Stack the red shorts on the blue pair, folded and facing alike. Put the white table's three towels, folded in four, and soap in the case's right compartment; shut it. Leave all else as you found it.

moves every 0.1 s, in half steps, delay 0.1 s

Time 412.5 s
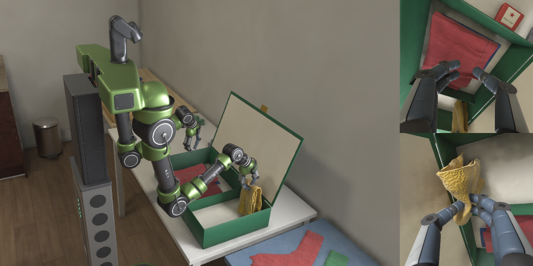C528 R571751594516598508409518463003t500490644i512510646m488510646e483730534 L501741662500600500568500573023t500520646i512481647m488481647e422732622

R466540482502496496500
R461538480502496496500
R457536478501496498500
R455536478499496497500
R455536478499496497500
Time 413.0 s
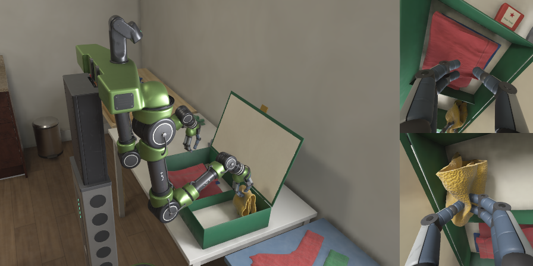C528 R564759591517598509410519461003t500490644i512510646m488510646e475732528 L501741662500600500568500573023t500520646i512481647m488481647e422732622

R457536478499496497500
R459534479501496498500
R463534481502496496500
R464534482502498495500
R468532483502498495500
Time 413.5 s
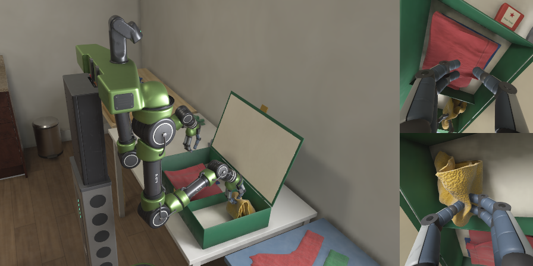C528 R556766587518598510411521459003t500490644i512510646m488510646e466733520 L501741662500600500568500573023t500520646i512481647m488481647e422732622

R468532483502500495500
R470530484502500495500
R472530485502500495500
R471528487502498495500
R473528488502498495500
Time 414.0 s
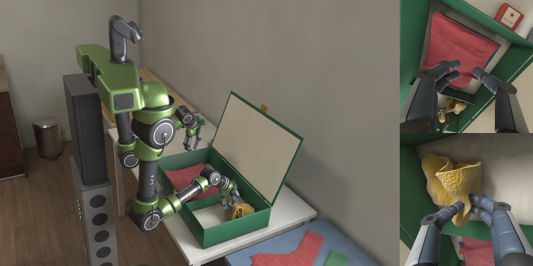C528 R550773583522597512412525459003t500490644i512510646m488510646e458732514 L501741662500600500568500573023t500520646i512481647m488481647e422732622

R474526488502498495500
R477528487502500495500
R479526488502500495500
R479526488502500495500
R482526492502500495500
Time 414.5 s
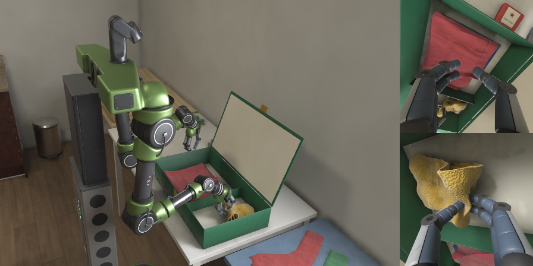C528 R545779581526596513413529460003t500489644i512510646m488509646e453731508 L501741662500600500568500573023t500520646i512481647m488481647e422732622

R482526492503498493500
R484526493505500494500
R484526493
R489518495502500496500
R495510498
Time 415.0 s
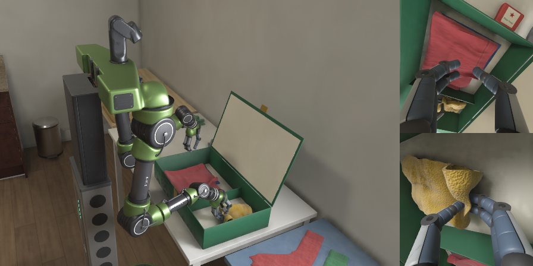C528 R542785580529594516414533461003t500489644i512510646m488509646e449729504 L501741662500600500568500573023t500520646i512481647m488481647e422732622

hold
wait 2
R496498498t500526485m500480490
R496496498t500517491i500487494m500488494
R496494498499500502500t500498498i500504499m500504499
R496492498t500484501i500515501m500516501
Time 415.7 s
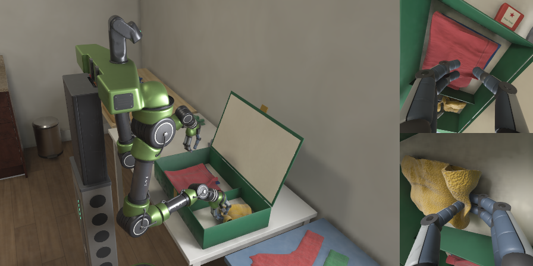C528 R542785579530594516415534460004t500489644i512510646m488510646e449729504 L501741662500600500568500573023t500520646i512481647m488481647e422732622

R496492498498500504500t500482502i500517501m500517501
R495490498t500482502i500516501m500516501
R496490498t500491501i500507500m500507500
R496492498499500502500t500498500i500502500m500502500
Ri500499500m500499500
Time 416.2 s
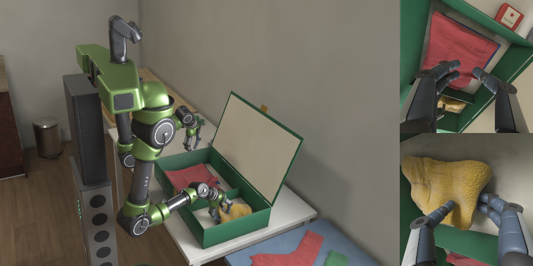C528 R541784579528595515414532460041t500470645i512528647m488528647e449729504 L501741662500600500568500573023t500520646i512481647m488481647e422732622

Rt500505499i500496499m500496499
R498498499t500509498i500493499m500493499
Rt500510497i500492498m500492498
Rt500506499m500495499
Ri500497500m500497500
